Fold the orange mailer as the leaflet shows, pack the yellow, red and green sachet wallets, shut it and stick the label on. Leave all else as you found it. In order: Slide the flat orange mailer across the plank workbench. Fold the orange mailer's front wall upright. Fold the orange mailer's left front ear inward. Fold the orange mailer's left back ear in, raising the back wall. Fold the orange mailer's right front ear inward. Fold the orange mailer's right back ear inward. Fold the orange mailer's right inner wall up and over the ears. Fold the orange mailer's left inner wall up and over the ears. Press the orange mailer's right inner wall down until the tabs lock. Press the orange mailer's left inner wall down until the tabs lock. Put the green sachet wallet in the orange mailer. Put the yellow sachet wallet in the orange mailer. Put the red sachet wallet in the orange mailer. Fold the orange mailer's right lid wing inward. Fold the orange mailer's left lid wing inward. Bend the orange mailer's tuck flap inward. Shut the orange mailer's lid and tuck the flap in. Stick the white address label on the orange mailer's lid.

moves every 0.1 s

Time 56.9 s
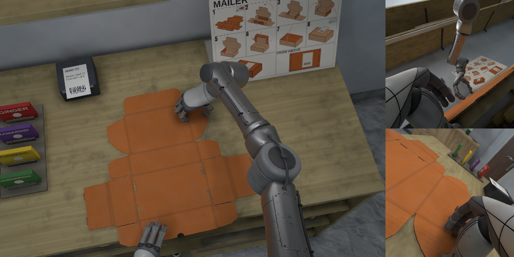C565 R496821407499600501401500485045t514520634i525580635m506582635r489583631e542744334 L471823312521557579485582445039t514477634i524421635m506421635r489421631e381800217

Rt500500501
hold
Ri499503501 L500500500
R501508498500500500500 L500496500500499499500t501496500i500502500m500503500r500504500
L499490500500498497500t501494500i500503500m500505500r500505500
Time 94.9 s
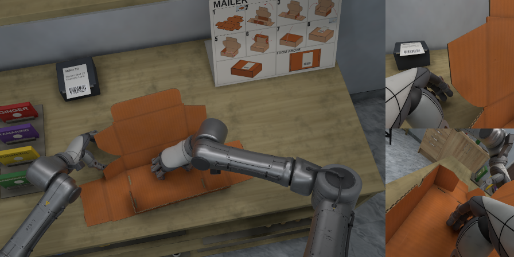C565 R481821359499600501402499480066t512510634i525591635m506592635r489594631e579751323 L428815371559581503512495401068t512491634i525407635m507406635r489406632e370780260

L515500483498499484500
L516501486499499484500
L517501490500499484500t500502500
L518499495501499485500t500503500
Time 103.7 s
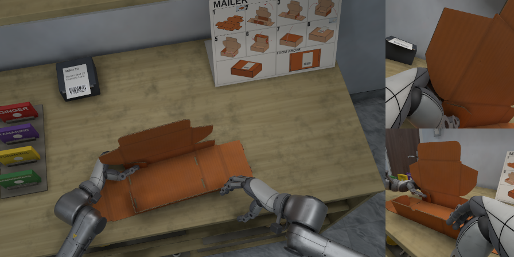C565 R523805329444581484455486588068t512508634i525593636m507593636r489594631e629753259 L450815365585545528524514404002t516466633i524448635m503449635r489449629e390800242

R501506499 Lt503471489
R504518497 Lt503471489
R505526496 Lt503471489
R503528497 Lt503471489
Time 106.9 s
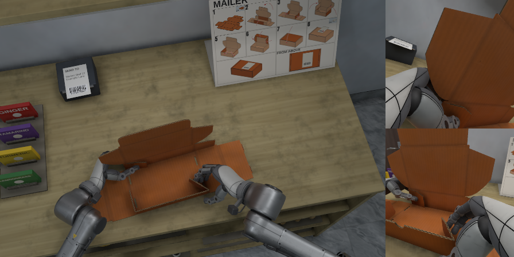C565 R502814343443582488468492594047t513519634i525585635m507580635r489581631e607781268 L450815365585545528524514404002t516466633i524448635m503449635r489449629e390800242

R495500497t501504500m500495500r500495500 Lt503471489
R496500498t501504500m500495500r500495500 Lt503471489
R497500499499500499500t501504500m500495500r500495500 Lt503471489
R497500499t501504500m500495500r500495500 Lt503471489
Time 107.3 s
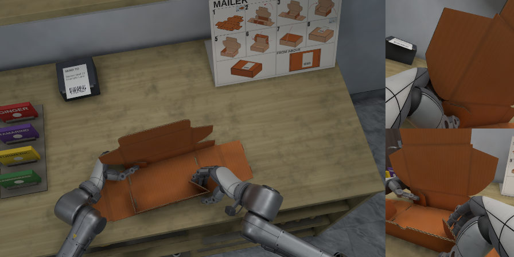C565 R501814342444582488468493595040t514524634i525586635m507574635r489575631e606782268 L450815365585545528524514404001t516466633i524448635m503449635r489449629e390800242

R497500499m500495500r500495500 Lt503471489
R498500500t501503500m500501500r500495500 Lt503471489
R498500500t501503500m500502500r500495500 Lt503471489
R498499500t501503500r500495500 Lt503471489
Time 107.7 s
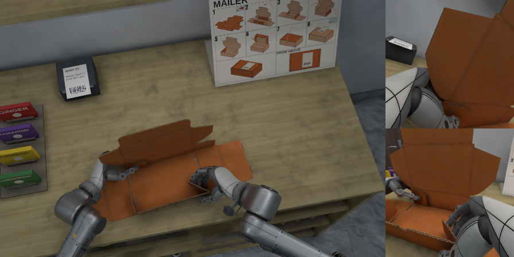C565 R500814342444582488468493595037t515527634i525586635m507574635r489569631e605783269 L450815365585545528524514404001t516466633i524448635m503449635r489449629e390800242

R498499501t500503500r500495500 Lt503471489
R498500502t500503500r500495500 Lt503471489
R498500502t500503500r500494500 Lt503471489
Rt500508498i500495500m500497499r500510500 Lt503471489
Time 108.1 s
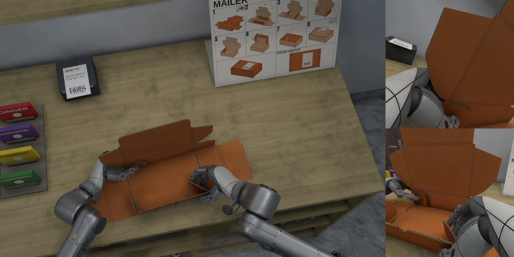C565 R499814342444582487468493595035t515529634i525586635m507574635r489563632e604783270 L450815365585545528524514404001t516466633i524448635m503449635r489449629e390800242

Rt501514496i499491499m500495498 Lt503471489
Rt501515495i499491499 Lt503471489
Rt500512496i500493499 Lt503471489
Rt499509498i500494499m500497500r500499500 Lt503471489
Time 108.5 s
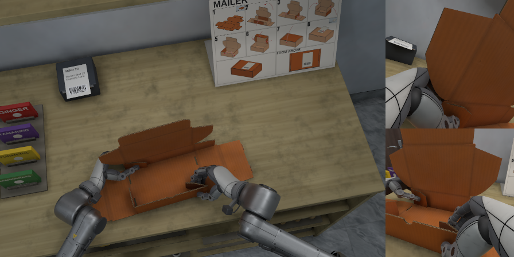C565 R499814342444582487468493595018t517540631i524578634m507569633r489574632e604783270 L450815365585545528524514404001t516466633i524448635m503449635r489449629e390800242

Rt498504500i500496500 Lt503471489
Rt498504500i500497500r500498500 Lt503471489
Rt498507499i500496500m500497500r500498500 Lt503471489
Rt498505499i500498500m500498500 Lt503471489
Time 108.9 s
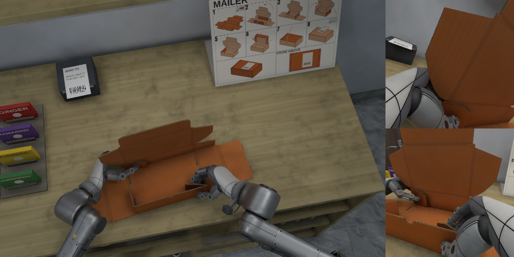C565 R499814342444582487468493595014t517541632i524575634m507567634r489572632e604783270 L450815365585545528524514404002t516466633i524448635m503449635r489449629e390800242

Rt498508497i500496499m500496499r500497500 Lt503471489
R499500501t498512496i500495499m500496499 Lt503471489
Rt499515494i500493498m500495498 Lt503471489
Rt499517493i500494498 Lt503471489
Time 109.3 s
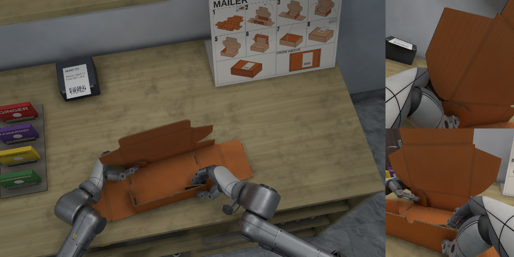C565 R499814342444582487468493595008t518543632i524570634m507564633r489569632e604783270 L450815365585545528524514404002t516466633i524448635m503449635r489449629e390800242

Rt499518492i499494498m500495498 Lt503471489
Rt498517492i499494498m499495498 Lt503471489
Rt499508496i500497499m500497499 Lt503471489
Rt500499500i501501500m500501500 Lt503471489
Rr500501500 Lt503471489
Rt500499500i500502500 Lt503471489
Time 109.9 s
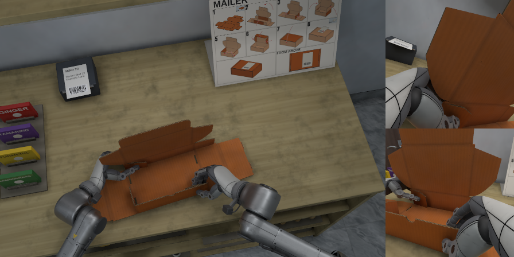C565 R499814343444582488468493595006t518544631i525568632m507564633r489569632e604783270 L450815365585545528524514404002t516466633i524448635m503449635r489449629e390800242

Ri500502500m500501500r500502500 Lt503471489
Rt500500499i500502500m500502500r500502500 Lt503471489
Rt499496500i500506501m500506500r500506500 Lt503471489
Rt497483502i500514502m500513501r500509500 Lt503471489
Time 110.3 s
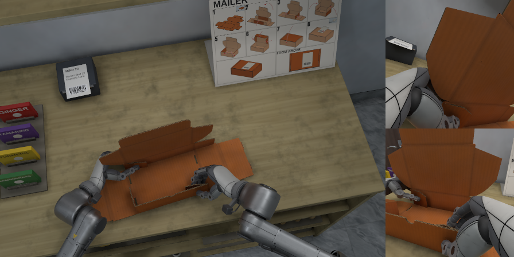C565 R499814343444582488468493595010t517542631i525571633m507566633r489572632e604783270 L450815365585545528524514404002t516466633i524448635m503449635r489449629e390800242

Rt496475503i500520503m500515502r500511500 Lt503471489
Rt495473502i500523501m500514502r500511500 Lt503471489
Rt497483501m500512501r500511500 Lt503471489
Rt498490500i500509500m500512500r500511500 Lt503471489
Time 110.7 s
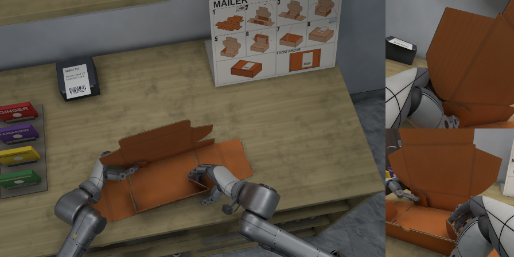C565 R499814343444582488468493595062t512513634i525598635m507585635r489587632e604783270 L450815365585545528524514404002t516466633i524448635m503449635r489449629e390800242

Ri500502500m500508500 Lt503471489
Lt503471489
Ri500499500 Lt503471489
Lt503471489
Lt503471489
R499500501 Lt503471489
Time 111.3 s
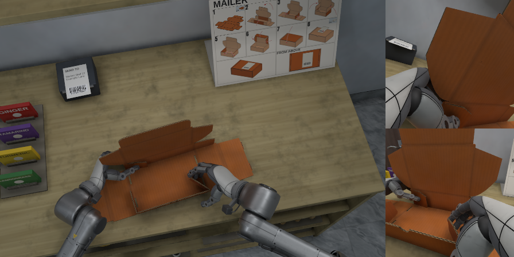C565 R499814343444582488468493595072t512508634i525600635m507593635r489594632e604783270 L450815365585545528524514404002t516466633i524448635m503449635r489449629e390800242

R499499502 Lt503471489
R499499502 Lt503471489
R499500502 Lt503471489
R498500502i500499500 Lt503471489
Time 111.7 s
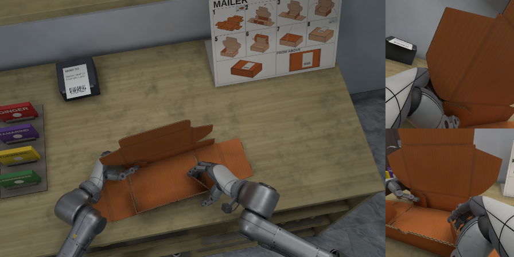C565 R499814343444582487468493595072t512508634i525600635m507593635r489594632e604783271 L450815365585545528524514404002t516466633i524448635m503449635r489449629e390800242

R498499502i500498500 Lt503471489
R499499502i500498500 Lt503471489
R500499503i500497500 Lt503471489
R502499504i500497500 Lt503471489
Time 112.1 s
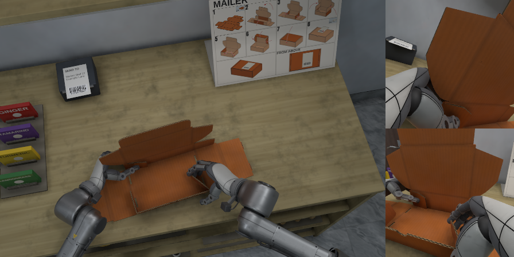C565 R498813344444582487468493595071t512508634i525598635m507593635r489594632e603783272 L450815365585545528524514404002t516466633i524448635m503449635r489449629e390800242

R504499505i500497500 Lt503471489
R505499505i500497500 Lt503471489
R505499505 Lt503471489
R505499505 Lt503471489
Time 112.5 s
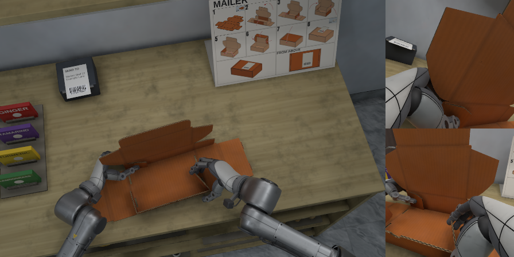C565 R500813346444582487468493595069t512508634i525594635m507593635r489594632e604781273 L450815365585545528524514404002t516466633i524448635m503449635r489449629e390800242

R505500505 Lt503471489
R505500504 Lt503471489
R507492504 Lt503471489
R512479505 Lt503471489
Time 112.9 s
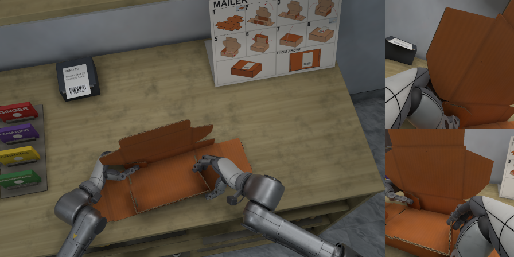C565 R502813348444582487468493595069t512508634i525594635m507593635r489594632e606779274 L450815365585545528524514404002t516466633i524448635m503449635r489449629e390800242

R521473507 Lt503471489
R531476509 Lt503471489
R535485517500499500500 Lt503471489
R532495528501498499500 Lt503471489
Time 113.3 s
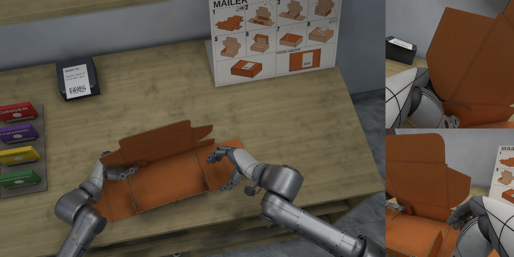C565 R512803352444582488468493595069t512508634i525593635m507593635r489594632e616766276 L450815365585545528524514404002t516466633i524448635m503449635r489449629e390800242

R520502539502496498500 Lt503471489
R505506545502495498500 Lt503471489
R494507549503495497500 Lt503471489
R490508550503495497500 Lt503471489
